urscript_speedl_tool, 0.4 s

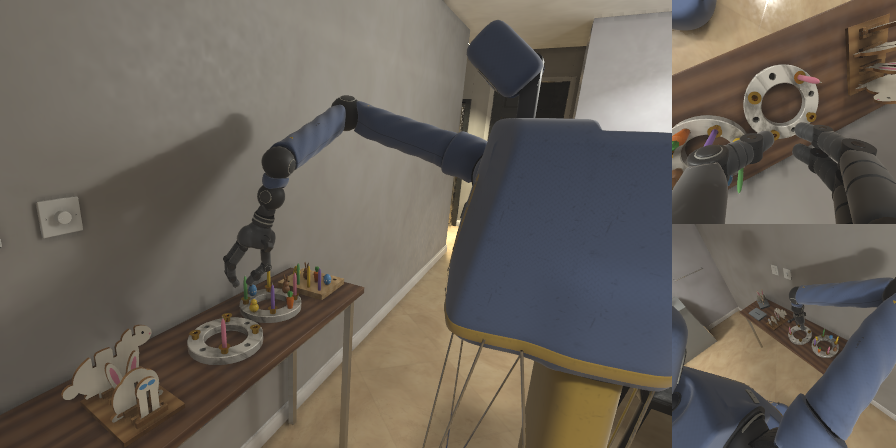R -261 454 1018, -33 94 -1, -80 -29 -53, 25, tips 0 -24 176, 15 23 178, -15 23 178. Base. Camera 659, 1 26 96, 100 -3 0

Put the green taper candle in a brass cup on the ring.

speedl(in_tool([-0.158, -0.175, -0.058, 0.05, -0.06, 0.36]), a=5)
rq_move(213)
set_thumb([0.000, 0.000, 0.000])
set_index([0.000, 0.000, 0.000])
set_middle([0.000, 0.000, 0.000])
set_base([0.000, 0.000, 0.000])
